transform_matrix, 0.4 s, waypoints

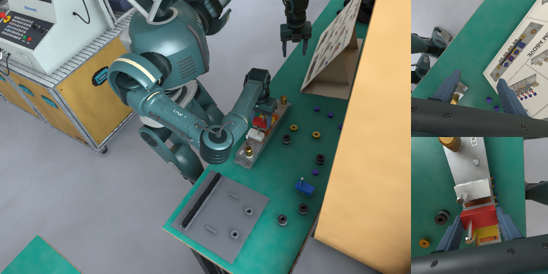R 339 20 85, 0 0 -100, -100 8 0, 55. L 349 340 167, 0 0 -100, 90 43 0, 64. Base. Camera 670 -676 961, -43 48 -76, 86 49 -17
right matrix: -0.076 -0.997 0.000 0.339 -0.997 0.076 -0.001 0.020 0.001 0.000 -1.000 0.085; gripper: 0.055
left matrix: -0.426 0.905 0.003 0.349 0.905 0.426 -0.002 0.340 -0.003 0.001 -1.000 0.167; gripper: 0.064
base: 0.000 0.000 0.000

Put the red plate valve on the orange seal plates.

right matrix: -0.080 -0.997 0.000 0.340 -0.997 0.080 -0.001 0.020 0.001 0.000 -1.000 0.073; gripper: 0.047
left matrix: -0.426 0.905 0.002 0.349 0.905 0.426 0.000 0.339 -0.001 0.002 -1.000 0.167
